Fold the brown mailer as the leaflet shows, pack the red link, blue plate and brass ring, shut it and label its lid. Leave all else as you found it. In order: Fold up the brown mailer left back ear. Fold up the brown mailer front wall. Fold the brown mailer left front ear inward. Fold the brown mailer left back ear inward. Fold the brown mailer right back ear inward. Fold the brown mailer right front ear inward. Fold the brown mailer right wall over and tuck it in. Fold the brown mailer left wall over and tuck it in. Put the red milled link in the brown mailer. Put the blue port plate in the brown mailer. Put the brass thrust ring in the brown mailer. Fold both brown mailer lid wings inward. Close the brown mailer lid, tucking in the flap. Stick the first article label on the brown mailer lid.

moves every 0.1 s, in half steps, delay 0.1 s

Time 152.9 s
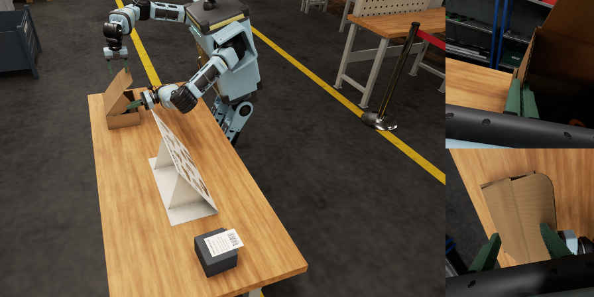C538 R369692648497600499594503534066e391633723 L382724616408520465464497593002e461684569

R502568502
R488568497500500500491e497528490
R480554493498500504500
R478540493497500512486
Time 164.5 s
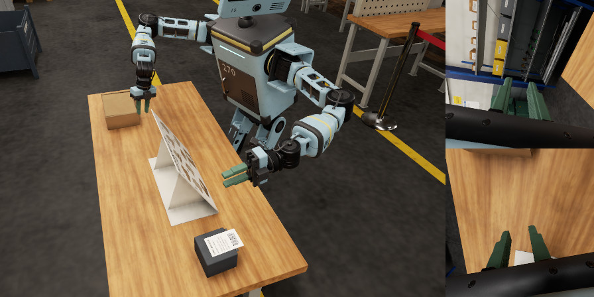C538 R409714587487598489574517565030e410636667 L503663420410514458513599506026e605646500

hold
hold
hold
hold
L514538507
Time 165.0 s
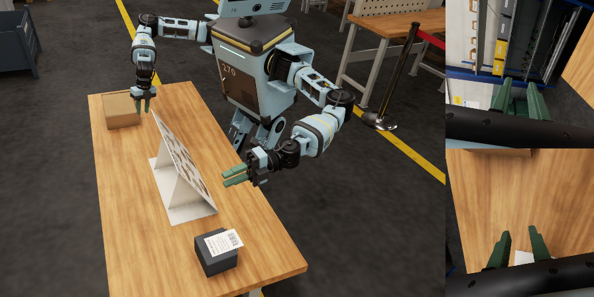C538 R409714587487598489574517565030e410636667 L503663420410514458512599506026e605646500

L531576512
L539594514
L537590514
L535588514
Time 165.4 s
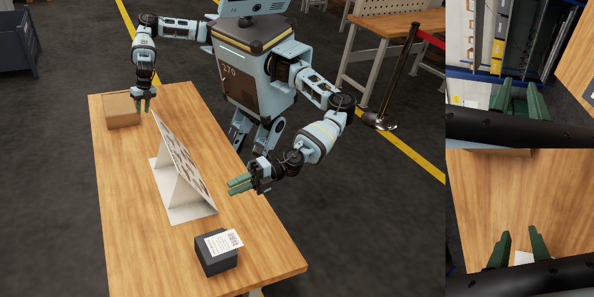C538 R409714587487598489574517565030e410636667 L509677422410514458512599506026e608651502

L533588514
L535590514
L535592516500502498500
L535590514
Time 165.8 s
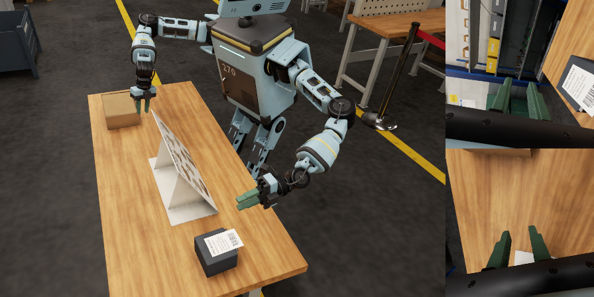C538 R409714587487598489574517565030e410636667 L517696425410514458512599506026e610656503

L535590514
L535590516e486526497
L531582514
L520550507
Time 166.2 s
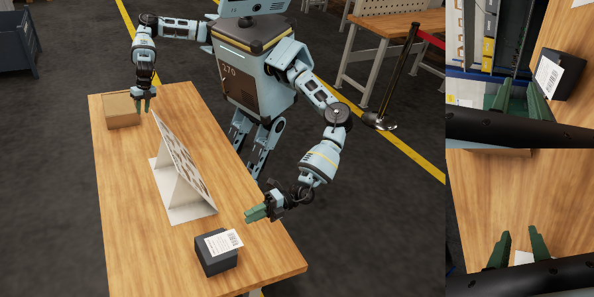C538 R409714587487598489574517565030e410636667 L524716429410514459513599506026e609662503

L506518504
L500500500
hold
L498506498
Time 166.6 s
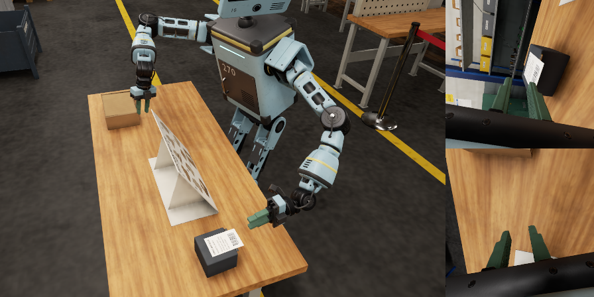C538 R409714587487598489574518565030e410636667 L527723430410514459513599506026e607665503

L490530493
L479554487500498500500
L469552484
L465536480
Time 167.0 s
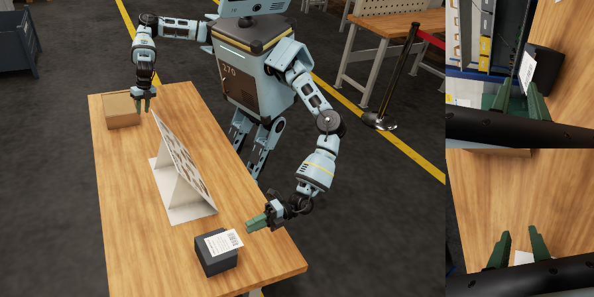C538 R409714587487598489574517565030e410636667 L525729429410514458513599506026e602670502

L461518480
L463508482
L477502487
L492500494
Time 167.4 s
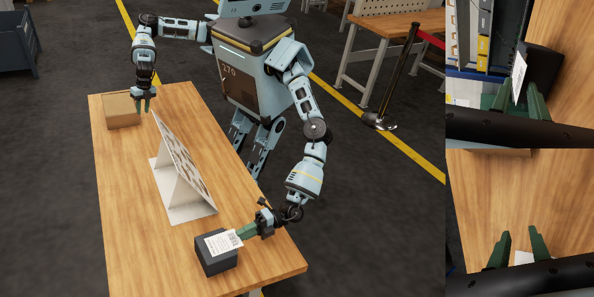C538 R409714587487598489574517565030e410636667 L518734425410514458513599506026e592677501

hold
L502500500500500500474
hold
hold
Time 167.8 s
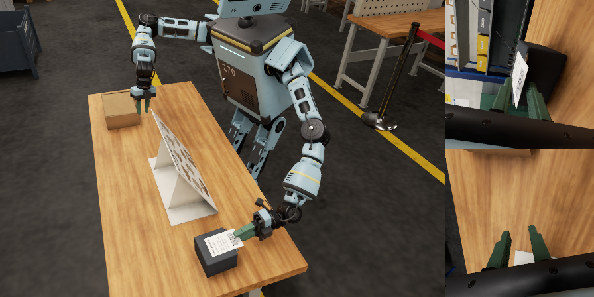C538 R409714587487598489574517565030e410636667 L516734424410514458513599506018e590677501

hold
L500502500
L498480500
L494454498
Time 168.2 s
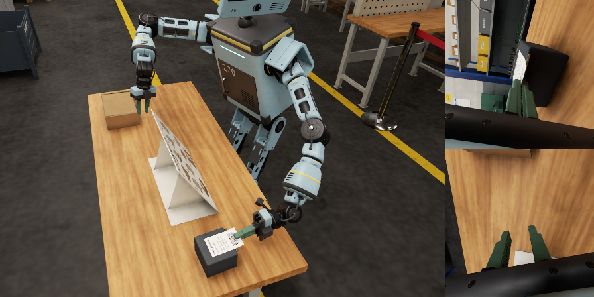C538 R409714587487598489574517565030e410636667 L516733424410513458512599506000e590677501

L479430491
L469420488
L471410488e516450491
L481404491e524446495
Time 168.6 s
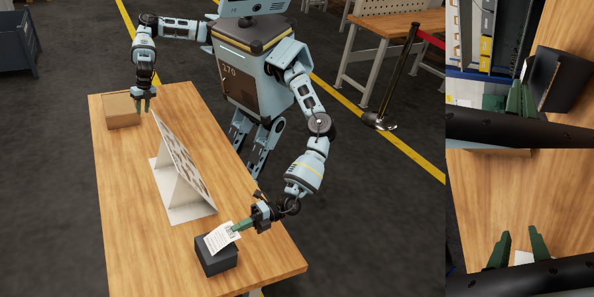C538 R409714587487598489574518565030e410636667 L512720422410514458513599506000e595669500

L486400493e526450498
L488402495e522456499
L486400495
L486402495
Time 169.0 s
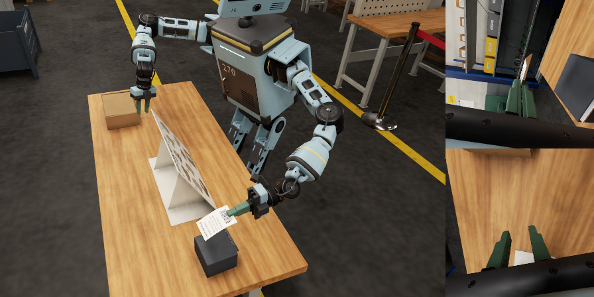C538 R409714587487598489574517565030e410636667 L508698420410514458513599506000e600658499

L486402493
L486402493
L486400493
L488408495
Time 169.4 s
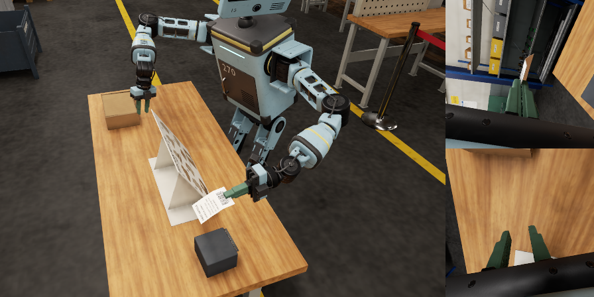C538 R409714587487598489574517565030e410636667 L504676419410514458513599506000e603650499

L492444496
L498480500
hold
L500500500
